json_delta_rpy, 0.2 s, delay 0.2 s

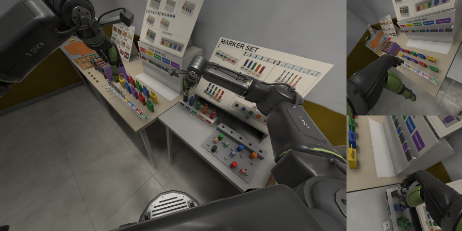R 612 -207 111, -1 -1 -100, 99 -16 -1, 28, tips 15 25 124, 24 68 125, 6 68 125, -10 41 64, -22 40 56. L 555 99 301, 0 0 -100, -100 0 0, 96, tips 15 12 123, 21 -106 124, 4 -106 125, -13 -107 122, -28 -104 102. Base. Camera 100 -18 523, 64 -14 -75, -21 -98 0

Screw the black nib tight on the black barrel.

{"right": {"position": {"x": -0.4, "y": -0.3, "z": -0.2}, "rotation": {"roll": -0.1, "pitch": -0.2, "yaw": 18.5}, "ring": {"ring_x": 0.0, "ring_y": -0.9, "ring_z": 1.0}, "little": {"little_x": -0.3, "little_y": -0.1, "little_z": 1.5}}}
